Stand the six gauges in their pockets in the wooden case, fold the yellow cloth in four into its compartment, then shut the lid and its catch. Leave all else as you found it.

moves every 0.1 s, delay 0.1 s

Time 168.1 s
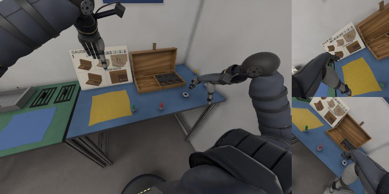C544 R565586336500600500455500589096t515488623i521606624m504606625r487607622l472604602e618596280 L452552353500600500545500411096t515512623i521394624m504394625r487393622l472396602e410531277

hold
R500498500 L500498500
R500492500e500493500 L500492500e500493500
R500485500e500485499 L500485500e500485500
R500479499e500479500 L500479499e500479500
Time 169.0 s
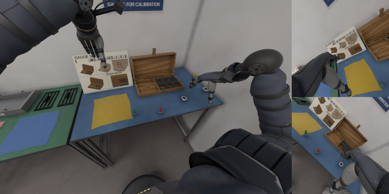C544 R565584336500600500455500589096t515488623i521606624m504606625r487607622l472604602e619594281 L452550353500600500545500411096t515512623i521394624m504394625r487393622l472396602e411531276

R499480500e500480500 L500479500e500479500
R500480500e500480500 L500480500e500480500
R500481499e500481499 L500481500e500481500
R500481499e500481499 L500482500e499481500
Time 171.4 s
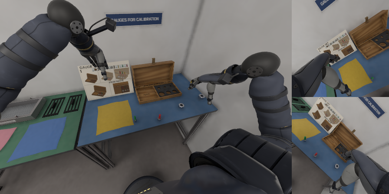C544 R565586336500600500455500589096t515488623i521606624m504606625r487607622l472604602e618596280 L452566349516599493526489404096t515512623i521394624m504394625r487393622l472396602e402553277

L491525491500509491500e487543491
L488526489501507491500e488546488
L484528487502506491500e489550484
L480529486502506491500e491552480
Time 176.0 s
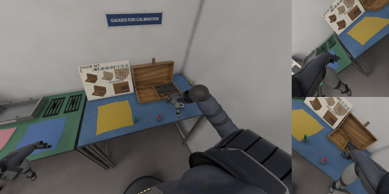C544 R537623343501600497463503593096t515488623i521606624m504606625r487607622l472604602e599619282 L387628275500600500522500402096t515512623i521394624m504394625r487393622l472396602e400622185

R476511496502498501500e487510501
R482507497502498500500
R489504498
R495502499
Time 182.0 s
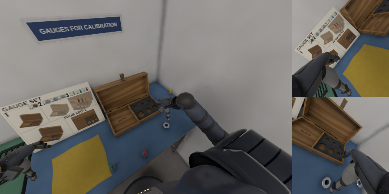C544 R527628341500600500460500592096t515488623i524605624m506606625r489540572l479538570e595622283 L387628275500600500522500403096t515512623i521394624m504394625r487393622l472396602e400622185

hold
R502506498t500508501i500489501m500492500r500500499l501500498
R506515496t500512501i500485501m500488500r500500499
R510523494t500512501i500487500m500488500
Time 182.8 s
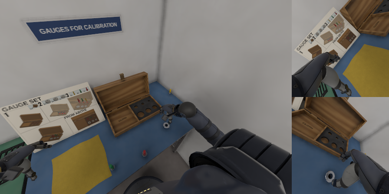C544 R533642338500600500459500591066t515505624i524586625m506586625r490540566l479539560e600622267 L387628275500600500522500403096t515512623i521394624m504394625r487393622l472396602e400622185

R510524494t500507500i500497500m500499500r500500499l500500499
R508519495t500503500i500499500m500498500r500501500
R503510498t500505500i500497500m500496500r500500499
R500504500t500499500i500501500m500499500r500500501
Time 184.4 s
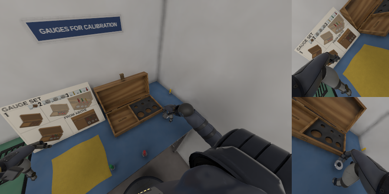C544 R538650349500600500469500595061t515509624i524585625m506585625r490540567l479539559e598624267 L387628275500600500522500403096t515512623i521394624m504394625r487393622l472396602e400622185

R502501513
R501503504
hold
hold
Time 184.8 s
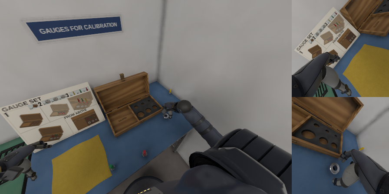C544 R539651354500600500473500596061t515509624i524585625m506585625r490540567l479539559e596625272 L387628275500600500522500403096t515512623i521394624m504394625r487393622l472396602e400622185

hold
R500509504
R500518507
R500523505
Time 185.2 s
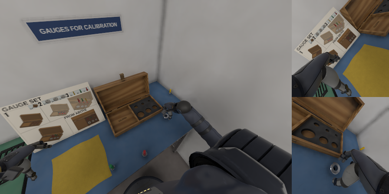C544 R539654355500600500473500596061t515509624i524585625m506585625r490540567l479539559e595625271 L387628276500600500522500403096t515512623i521394624m504394625r487393622l472396602e400622185

R500522502
R500515499
R500505499500500500500
hold
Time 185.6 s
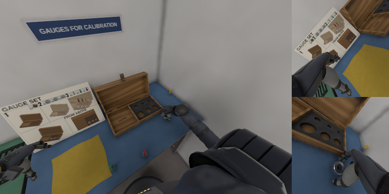C544 R538661356500600500473500596061t515509624i524585625m506585625r490540567l479539559e594626269 L387628275500600500522500403096t515512623i521394624m504394625r487393622l472396602e400622185

Rt500504500i500496500m500496500
Rt500512500i500488500m500488500
Rt500512500i500488500m500488500
Rt500511500i500489500m500489500
Rt500500499i499500500m500500499r500500499
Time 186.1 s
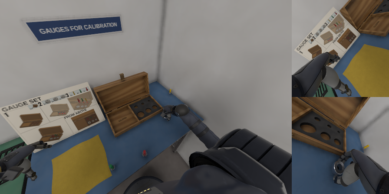C544 R538661356500600500473500596043t515518624i524576626m506575625r490540567l479539559e594626269 L387628275500600500522500403096t515512623i521394624m504394625r487393622l472396602e400622185

Rt501505499i499498499m500499499r500500498l500501499
Rt501512498i499495499m500496498r500500497l501500497
Rt501514497i500493498r500500497l501500497
R500497500t501516497i499489498m500491498r500500497l501501497
R500486501r500500497l501500498
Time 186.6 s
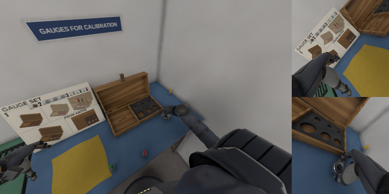C544 R538661356500600500473500596038t515521624i524575625m506574625r490540563l479539556e594626269 L387628275500600500522500403096t515512623i521394624m504394625r487393622l472396602e400622185

R499473501r500500497l500500498
R494469503500499500500r500500497l500500498
R486474505500496500500t501514497i499492499m500494498l500500498
R472484511500492500500t501516496i499491498m500493498r500501497l500501498
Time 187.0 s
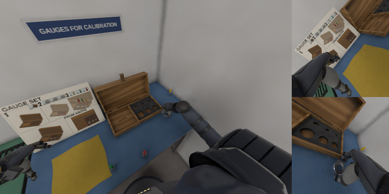C544 R537652356500600500473500596037t515521624i524574625m506572625r490540560l479539554e594625273 L387628275500600500522500403096t515512623i521394624m504394625r487393622l472396602e400622185

R459494517500489500500l500501498
R452499520500488500500
R451500520500488500500t501516497i499491499r500501499l500501499
R456500517500489501500
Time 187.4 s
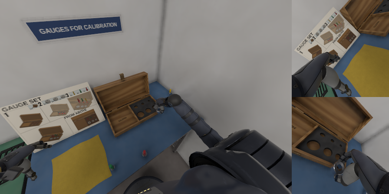C544 R522648362500600500459500591037t515521624i524574625m506572625r490540558l479541552e586626287 L387628275500600500522500403096t515512623i521394624m504394625r487393622l472396602e400622185

R463501514500490501500
R475507509500493501500r499501499
R486512505
R495509502501499500500
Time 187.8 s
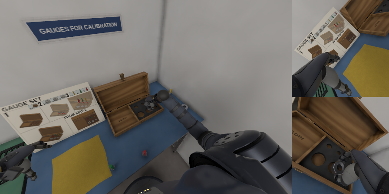C544 R506651369500600499446501584037t515521624i524574626m506572625r490542557l478541551e575627297 L387628275500600500522500403096t515512623i521394624m504394625r487393622l472396602e400622185

hold
hold
hold
hold
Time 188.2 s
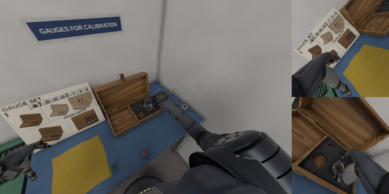C544 R505652369500600500446500584037t515521624i524574626m506572625r490542556l478541551e575627296 L387628275500600500522500403096t515512623i521394624m504394625r487393622l472396602e400622185

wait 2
R500501500
R501504502
R500507501
R500509500
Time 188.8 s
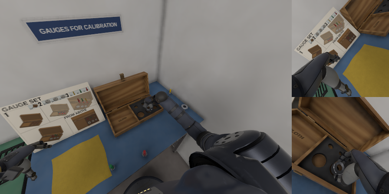C544 R505653370500600500446500584037t515521624i524574626m506572625r490542556l478541551e575627296 L387628275500600500522500403096t515512623i521394624m504394625r487393622l472396602e400622185

R500510500
R500509500
hold
R501503499
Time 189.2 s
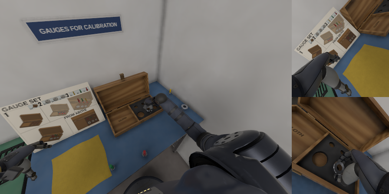C544 R505657370500600501446499584037t515520624i523573626m506572625r490542556l478541551e574628295 L387628276500600500522500403096t515512623i521394624m504394625r487393622l472396602e400622185

hold
hold
Rt501508498i500495499m500497499
Rt500499500i500499500m500499500
Rt500498500i500502500m500501500
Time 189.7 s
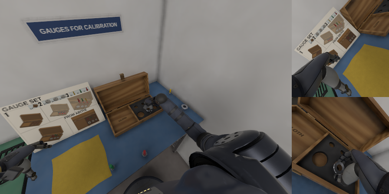C544 R505657370500600501446499584038t515519624i524574625m506572625r490542556l478541551e574628295 L387628276500600500522500403096t515512623i521394624m504394625r487393622l472396602e400622185

Rt500498500i500503500m500503500
Rt500497500i500505500m500504500
Rt500494500i500508500m500507500r500499502l500499502
Rt500493500i500508500l500499504
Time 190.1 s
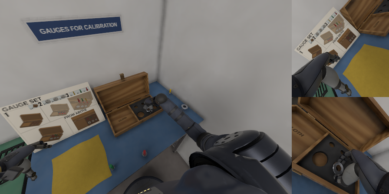C544 R505657370500600501446499584044t515517624i524577625m506577625r490542557l478541551e574628295 L387628276500600500522500403096t515512623i521394624m504394625r487393622l472396602e400622186

Rt500493500i500507500r500499506l500499503
Rt500494500i500505500r500499504l501499505
hold
R500496500r500500502l501499504
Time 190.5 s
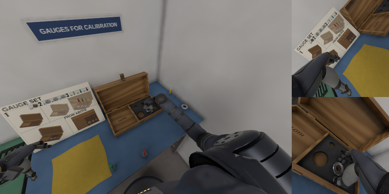C544 R505657370500600501446499584055t515511624i523583625m506580625r490540562l479539557e574628295 L387628276500600500522500403096t515512623i521394624m504394625r487393622l472396602e400622186

R500483500t501499501m500501501r500500502l500500502
R506474501500502500500t500494500i500507500m500509500r500500502l500500502
R515476501500507500500t500495500i500505500r500500502
R524484502499511500500t500496500r500500502
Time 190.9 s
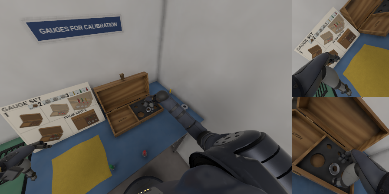C544 R508649370500600501450499586067t515506624i524589625m507587625r490540565l478539559e576626297 L387628275500600500522500403096t515512623i521394624m504394625r487393622l472396602e400622185

R533493503499515500500t500499500m500502500
R538499504500517500500
R538501504500518500500
R538500504500518500500
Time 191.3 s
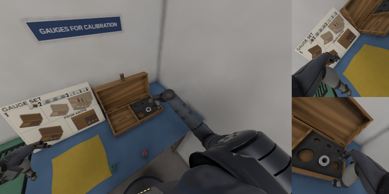C544 R521647371500600500468500595069t515505624i524589625m507589625r490540566l478539560e580626294 L387628275500600500522500403096t515512623i521394624m504394625r487393622l472396602e400622185

R538500504500518499500
R538500504500517499500
R538500504500517500500
R538500504500518500500
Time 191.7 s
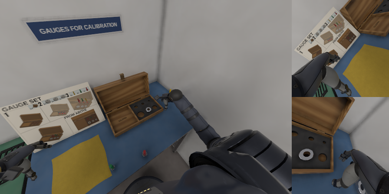C544 R539647374499600500497500600069t515505624i524589625m507589625r490540566l478539560e585626288 L387628275500600500522500403096t515512623i521394624m504394625r487393622l472396602e400622185

R538500504500518499500
R537500504500517499500
R537500503500517499500
R538500504500518500500
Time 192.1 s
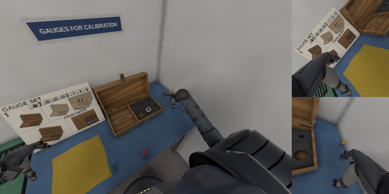C544 R555647375500600500523500597069t515505624i524589625m507589625r490540566l478539560e587626285 L387628275500600500522500403096t515512623i521394624m504394625r487393622l472396602e400622185

R538500504500518500500
R538500504500517499500
R537500504500517499500
R533502503500516500500
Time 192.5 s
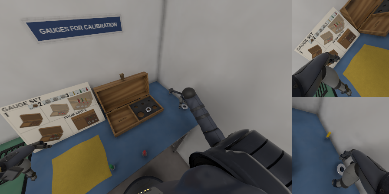C544 R572647377500600500548500588069t515505624i524589625m507589625r490540566l478539560e588626284 L387628275500600500522500403096t515512623i521394624m504394625r487393622l472396602e400622185

R527505503500513500500
R518507502500508499500
R508506501500504499500
R506506501
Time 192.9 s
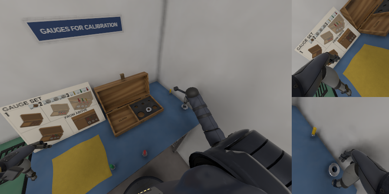C544 R580649378501600501558499581067t515505624i524589625m509586625r490540566l478539560e589627284 L387628276500600500522500403096t515512623i521394624m504394625r487393622l472396602e401622186

Rm497504500
R506504501m497505500 L503499502
R506503501m497506499
Rm496506499
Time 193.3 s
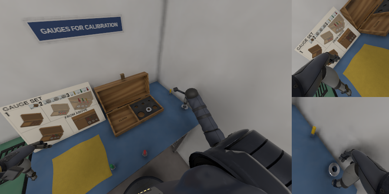C544 R579650378501600501558498581067t515505624i524589625m508586626r490540566l478539560e589627283 L387628276500600500522500403096t515512623i521394624m504394625r487393622l472396602e401622186

R506507502m496507499
R506516503m495508499
R506525504
R506528505m496508499
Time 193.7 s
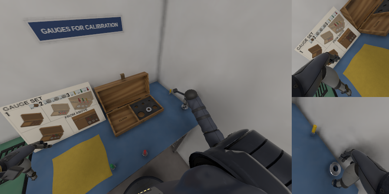C544 R579654379502600502558497581068t515505624i524589625m506586625r490540566l478539560e588628283 L387628276500600501522500403096t515512623i521394624m504394625r487393622l472396602e401622187

R507523504t500509500i500491500m499493500 L503499502
R508514503t500513500i500488500m500488500
Rt500512500i500488500m500488500
Rt500499500i500501500m500500499
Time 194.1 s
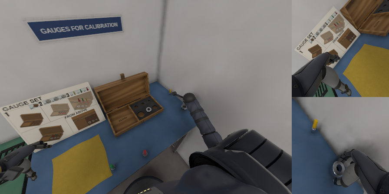C544 R580659379502600502558497581048t515514624i524578625m507576626r490540566l478539560e586629281 L387628276500600500522500403096t515512623i521394624m504394625r487393622l472396602e401622186

Rt500503500i500501500m499501499r500500499l501500499
R503504501t501511499i500498500m499499498r500500497l501500497
Rt501515498i499494499m499496498
Rr500500497
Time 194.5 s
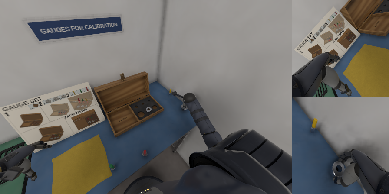C544 R580659379501600502559498581047t515515624i524578625m507577625r490540563l479539557e586629282 L387628276500600500522500403096t515512623i521394624m504394625r487393622l472396602e401622186

R503495501t501518497i499491499m499490498r500500497l501500497
R501480501498499502500
R490469500499496501500r500500497
R471468495500490501500i500493499r500501497l500500498e503495508
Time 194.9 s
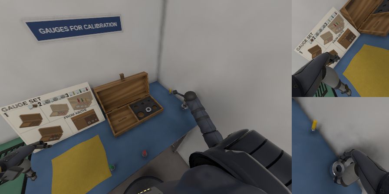C544 R578653378501600500557500582045t515516624i523576625m506576625r490540560l479539555e586627282 L387628275500600500522500403096t515512623i521394624m504394625r487393622l472396602e400622185

R455479491500485501500e500499504
R448489489500483500500t500518497r500501498l500500498e495502502
R446496489500482500500e492504501
R446499490500482500500e490504502
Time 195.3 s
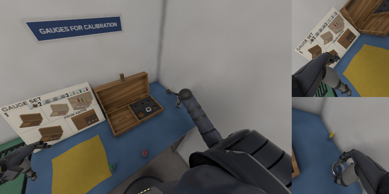C544 R560648374500600500539500592045t515516624i524576625m506576625r490541558l479539553e586628284 L387628275500600500522500403096t515512623i521394624m504394625r487393622l472396602e400622185

R447500489500482501500m500490497r500501499l500501499e489504504
R447499489500482501500
R447498489500482501500
R447498489500482500500r499501499l500501499
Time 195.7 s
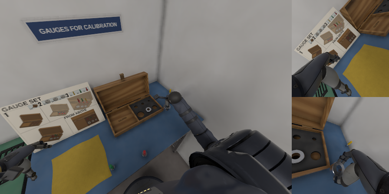C544 R537648370500600500513500599045t515516624i524576625m506576625r490541557l478540552e581629285 L387628275500600500522500403096t515512623i521394624m504394625r487393622l472396602e400622185

R447499489500482500500
R447499489500482501500
R447499489499482501500
R447499489499482501500
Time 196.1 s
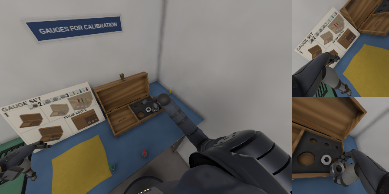C544 R512648364500600500483500599045t515516624i524576625m506576625r490542556l478541551e571631290 L387628275500600500522500403096t515512623i521394624m504394625r487393622l472396602e400622185

R450499490500483500500
R455500490500485500500
R465503492500488501500
R479510495500493501500
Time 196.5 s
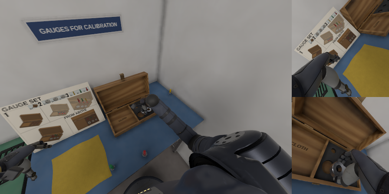C544 R493649360501600500462500592045t515516624i524576625m506576625r490542556l478541551e563631294 L387628275500600500522500403096t515512623i521394624m504394625r487393622l472396602e400622185

R491511498500497501500
R498506499
hold
hold
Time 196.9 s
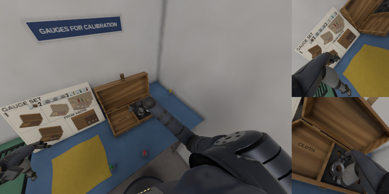C544 R490652360500600500459500591045t515516624i524576625m506576625r490542556l478541551e562632294 L387628275500600500522500403096t515512623i521394624m504394625r487393622l472396602e400622185

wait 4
R500501501
R499504502
R498506502
R499508501
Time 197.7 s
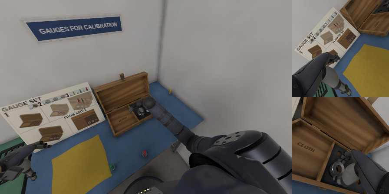C544 R490653360500600500459500591045t515516624i524576625m506576625r490542556l478541551e562632293 L387628275500600500522500403096t515512623i521394624m504394625r487393622l472396602e400622185

R500509500
R501510499
R502508500500500499500
hold
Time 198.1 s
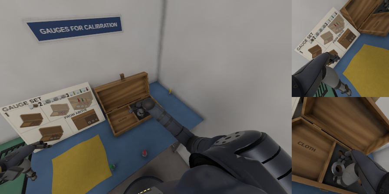C544 R489656361499600500459500591045t516515624i524576625m507575625r490542556l478541551e562633293 L387628276500600500522500403096t515512623i521394624m504394625r487393622l472396602e400622186

R503504501
hold
Rt498519497i498494499m500492498r500501500l500501500
R502499500
R501495500500500500500
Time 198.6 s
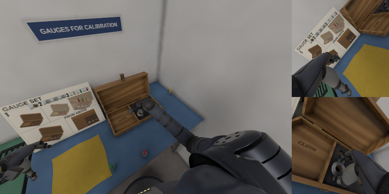C544 R489656361500600501459499591045t515515624i524576625m507575625r490543556l478542551e562633293 L387628276500600500522500403096t515512623i521394624m504394625r487393622l472396602e400622186

R501492501499500502500
R502491501498500505500
R502491501497500508500
R503494501496500510500t502518497i499493499m500490498
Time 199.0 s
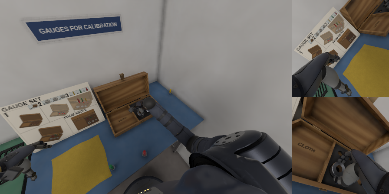C544 R490653360495600498459500591045t513516624i523576625m507576625r490543556l478542551e562632292 L387628275500600500522500403096t515512623i521394624m504394625r487393622l472396602e400622185

R503495501496500509500
R503496501497500508500
Re506499500
hold
